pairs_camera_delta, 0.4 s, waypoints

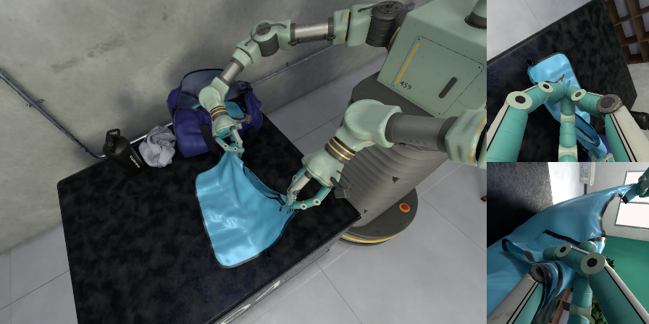R -22 -15 773, 38 91 -19, -41 -2 -91, 29, tips 0 16 137, 0 -21 136, 30 4 127. L 120 94 571, -53 73 43, -66 -4 -75, 0, tips 0 5 147, 11 -6 147, -6 -3 147. Camera 834, -9 -54 -83

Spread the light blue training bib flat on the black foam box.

R: position x=+46 y=-7 z=+39 rotation rx=+1.7 ry=-4.6 rz=-4.4 grip=+17 thumb thumb_x=+0 thumb_y=+10 thumb_z=-10 index index_x=-30 index_y=+4 index_z=-22 middle middle_x=-1 middle_y=-20 middle_z=-8 | L: position x=+69 y=+4 z=+69 rotation rx=+0.5 ry=+4.1 rz=-5.3 grip=+20 thumb thumb_x=+0 thumb_y=-21 thumb_z=-13 index index_x=-26 index_y=+14 index_z=-18 middle middle_x=+25 middle_y=+14 middle_z=-21
